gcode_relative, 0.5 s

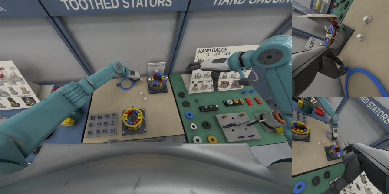R 409 -255 255, 0 0 -100, 70 71 0, 96, tips 15 -30 112, 21 123 113, 4 124 114. L 609 81 27, 33 6 -94, -18 98 0, 0, tips 15 -36 124, 17 -57 126, 7 -44 70. Base. Camera 110 0 611, 51 0 -86, 0 -100 0

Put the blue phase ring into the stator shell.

T2 G91 G1 X-0.2 Y-0.2 Z28.7
T2 M100 (middle) 0.0 -0.1 -3.0
